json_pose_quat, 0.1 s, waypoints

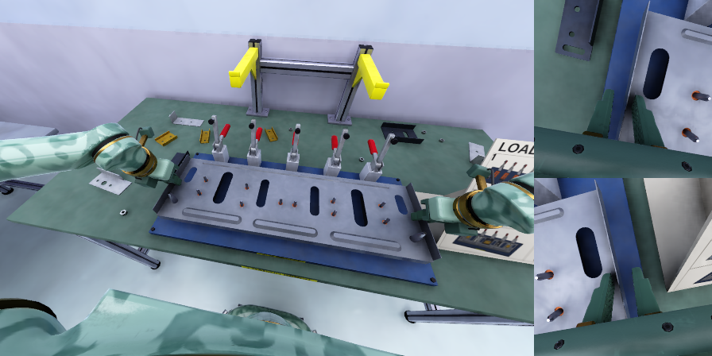R 436 -353 80, 34 -1 -94, -1 -100 1, 24. L 434 352 80, 33 0 -94, 0 -100 0, 24. Base. Head 10 52. Camera 163 13 510, 61 11 -79, 17 -98 0
{"right": {"position": [0.436, -0.353, 0.080], "rotation": [0.003, 0.985, -0.002, 0.173], "gripper": 0.024}, "left": {"position": [0.434, 0.352, 0.080], "rotation": [0.002, -0.986, 0.000, -0.168], "gripper": 0.024}, "base": [0.000, 0.000, 0.000], "head": [0.175, 0.907]}

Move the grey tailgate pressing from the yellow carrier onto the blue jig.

{"right": {"position": [0.435, -0.353, 0.081], "rotation": [0.001, 0.985, -0.002, 0.171]}, "left": {"position": [0.432, 0.352, 0.082], "rotation": [0.001, -0.986, 0.001, -0.168]}, "base": [0.000, 0.000, -0.001], "head": [0.175, 0.901]}
